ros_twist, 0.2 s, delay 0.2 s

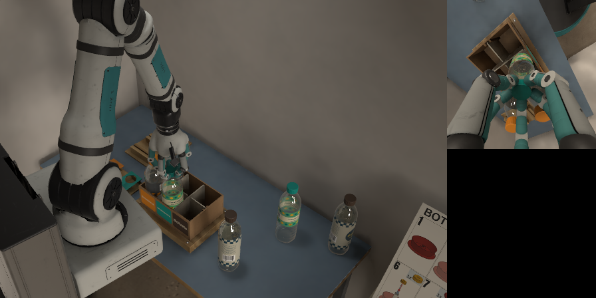R 375 185 216, 1 0 -100, -18 98 -1, 27, tips 0 -21 146, 20 -7 146, 13 17 147, -13 18 147, -21 -7 146. Base. Camera -215 -757 1294, 47 57 -67, 78 -62 2

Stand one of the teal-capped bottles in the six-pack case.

twist: {linear: {x: 0.000, y: 0.000, z: 0.000}, angular: {x: 0.00, y: 0.00, z: 0.00}}
gripper: {position: 0.036}
thumb: {thumb_x: 0.000, thumb_y: -0.027, thumb_z: 0.001}
index: {index_x: 0.027, index_y: -0.009, index_z: 0.001}
middle: {middle_x: 0.017, middle_y: 0.021, middle_z: 0.001}
ring: {ring_x: -0.017, ring_y: 0.022, ring_z: 0.001}
little: {little_x: -0.027, little_y: -0.009, little_z: 0.001}
cmd_vel: {linear: {x: 0.000, y: 0.000}, angular: {z: 0.00}}
